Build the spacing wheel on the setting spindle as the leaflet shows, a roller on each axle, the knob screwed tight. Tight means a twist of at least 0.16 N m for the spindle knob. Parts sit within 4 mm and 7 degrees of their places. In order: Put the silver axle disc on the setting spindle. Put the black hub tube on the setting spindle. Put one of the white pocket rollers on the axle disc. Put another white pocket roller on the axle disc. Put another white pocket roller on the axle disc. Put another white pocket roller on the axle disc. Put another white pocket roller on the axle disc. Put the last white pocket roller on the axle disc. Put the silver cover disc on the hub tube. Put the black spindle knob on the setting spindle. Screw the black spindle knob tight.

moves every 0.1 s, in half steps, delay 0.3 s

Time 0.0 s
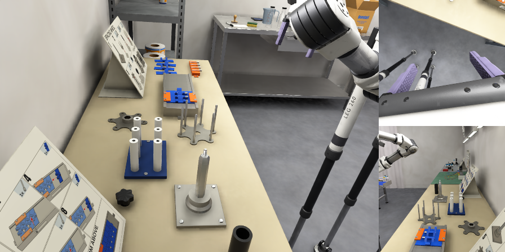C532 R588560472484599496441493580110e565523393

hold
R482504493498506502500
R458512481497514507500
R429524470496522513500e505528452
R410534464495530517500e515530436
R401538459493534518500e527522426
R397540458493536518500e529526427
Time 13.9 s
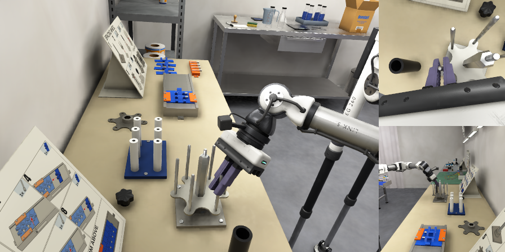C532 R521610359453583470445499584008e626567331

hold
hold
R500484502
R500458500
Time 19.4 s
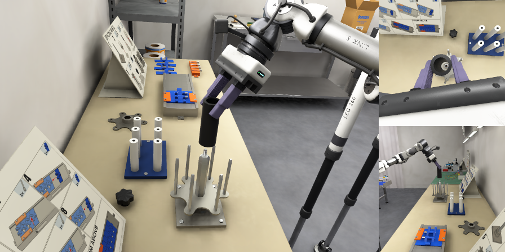C532 R514571373447583481465499594037e616546336

hold
R500512500
R500522500
R500528500
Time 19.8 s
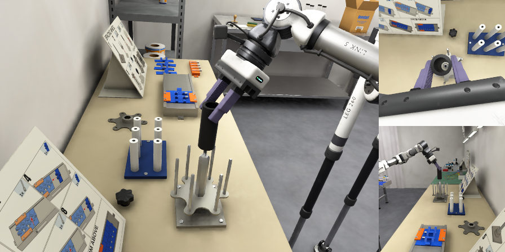C532 R514571373447583481465499594037e616546335

R500524498
R500522498
R500522500
R500524500
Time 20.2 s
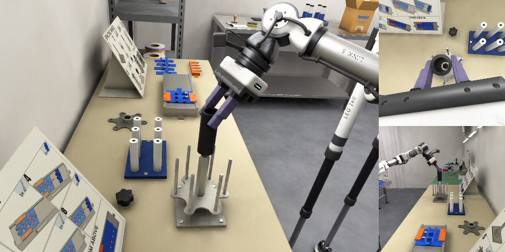C532 R514576373447583481465499594037e616548335

R500530500
R500544500e499530496
R500560500
R500572500
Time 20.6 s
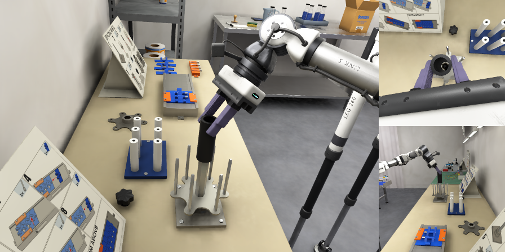C532 R513582373447583481465499594037e617551334

R500574500
R500574500
R500572500
R500560500
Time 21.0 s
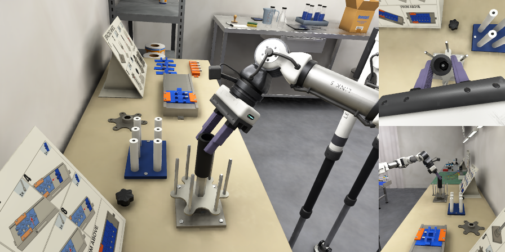C532 R513594373447583481465499594037e617558333

R500544500
R502522500
hold
R500500500
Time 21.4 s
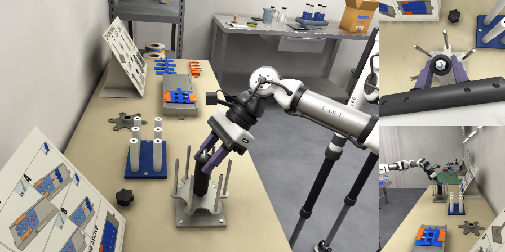C532 R513606373447583481465499594037e618565333

hold
hold
R500500500500500500515
hold
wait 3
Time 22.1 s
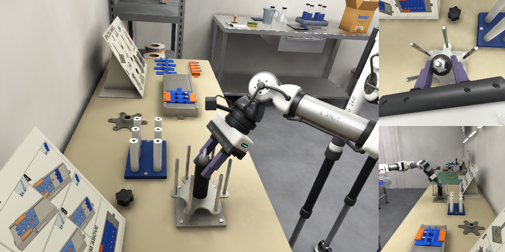C532 R513607373447583481465499594037e618566333

hold
R500482500
R500454500
R495422505
R486402515500502500500
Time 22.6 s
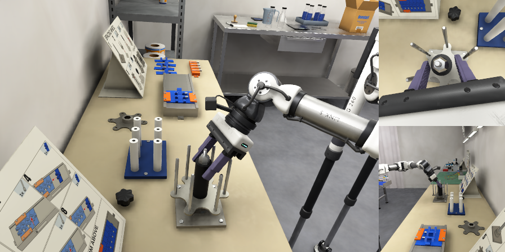C532 R514607373447583481465499594052e618565333

R468408534498504500500
R445438557498506502500
R427474577500508502485
R420504582500508502500
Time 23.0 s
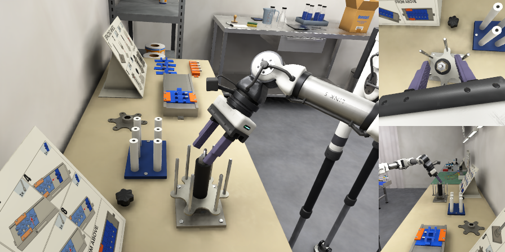C532 R511589376447583481466500594052e613556335

R421524580498508502500
R425534577498508502500
R433548567499506504500
R449564552498504502500
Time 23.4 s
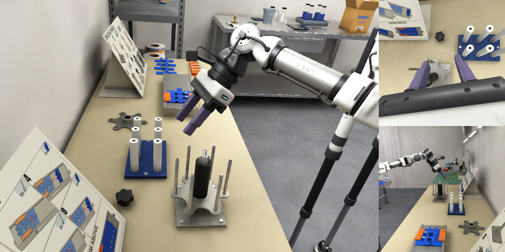C532 R495588391445582484471500596041e595553343

R467572532500504502500
R484568515
R497548505
R500524502
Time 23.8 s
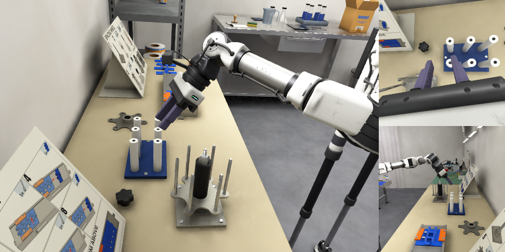C532 R485598402444581485474500597037e583558351

hold
hold
hold
R500518498
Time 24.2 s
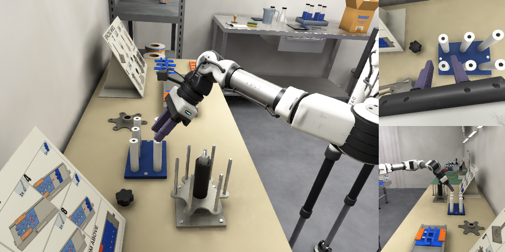C532 R484606403443581486475500597037e583562351

R500536498
R500546500
R500538500
R500522500
R500508500
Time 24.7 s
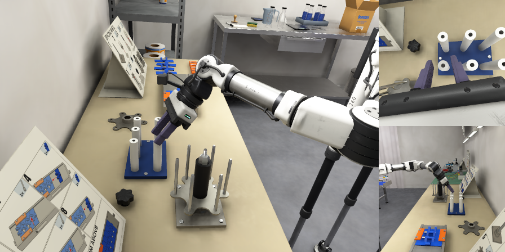C532 R484611403443581486475499597037e583565351

hold
R500500500500500500463
hold
hold
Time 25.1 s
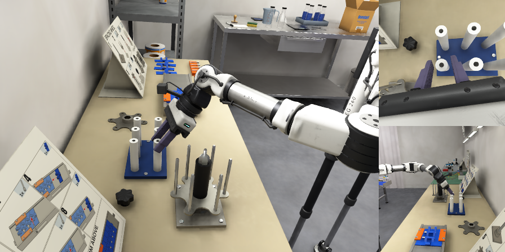C532 R484614403443581486475500597037e583566351

hold
hold
hold
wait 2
R500496500
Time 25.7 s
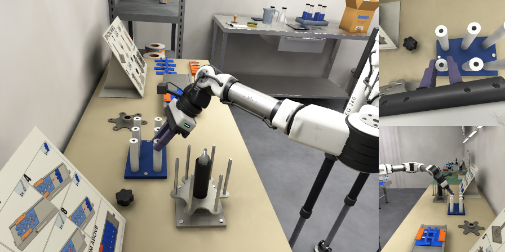C532 R484614403443581486475500597022e583566351

R500472500
R502442500
R502414500
R504398497
R512392488500498500500
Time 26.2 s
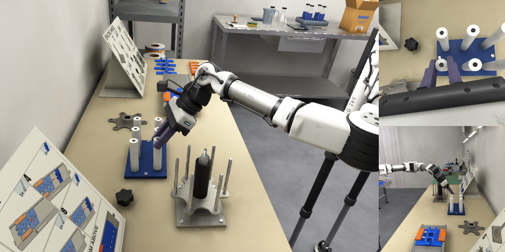C532 R484609403443581486475499597022e583563351

R524396473500496500500
R539410456500492500500
R551424444500492500500
R561440432500490500500
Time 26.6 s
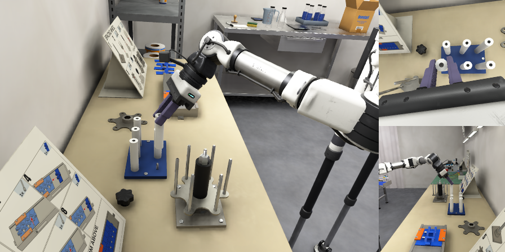C532 R487586399443581485473499596022e586553350

R565452425500490498500
R569460422500488498500
R569462420500488500500
R569460420500488500500
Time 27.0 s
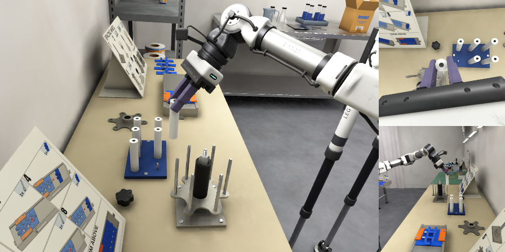C532 R498575388444581481468499595022e598547343

R569462422500488500500
R567476424500488498500
R563496431500490498500
R547524445500492500500
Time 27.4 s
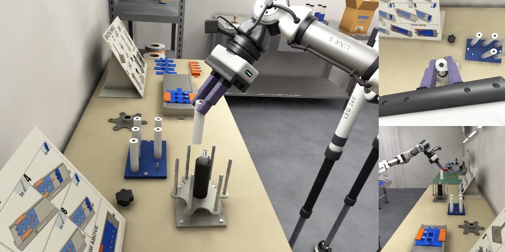C532 R512567372446581477460499592022e614545336

R530546466500494500500
R513554483
R503548495
R500528500
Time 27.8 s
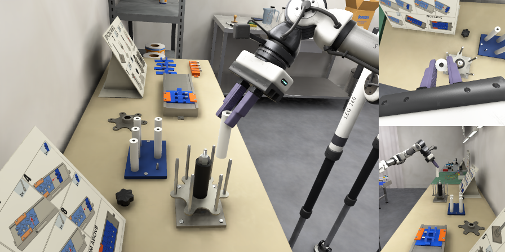C532 R522572360448581474454499589022e627549333

hold
hold
R500506498
R499512496
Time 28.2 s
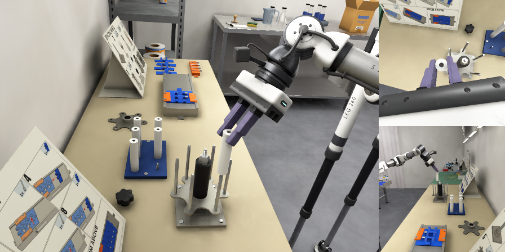C532 R522577360448581474454499589022e628552332

R500516498
R500516500
hold
R500504500
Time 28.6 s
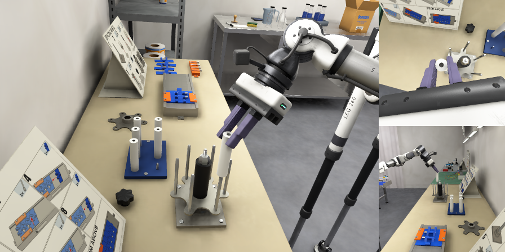C532 R522579359448581474454500589022e628553332

hold
hold
R500526500
R500554500
R500574500
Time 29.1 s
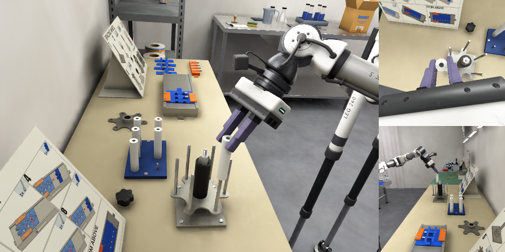C532 R522580359448581474454500589022e628554332

R500574500
R500576500
R502574500
R500562500
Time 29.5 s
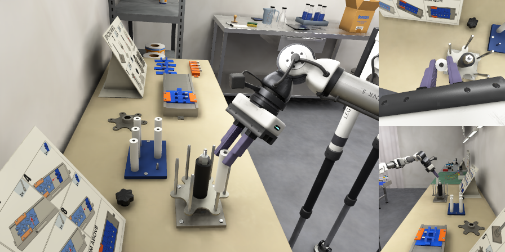C532 R522593360448581474454500589022e629560331

R500546500
R500524500
hold
hold
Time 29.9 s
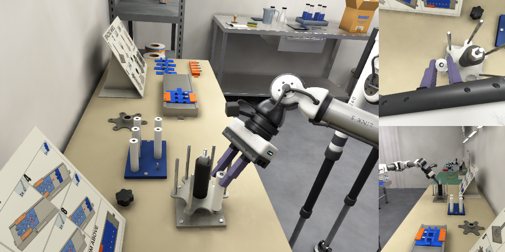C532 R522606360448581474454499589022e630567331

hold
R500502500500500500513
hold
hold
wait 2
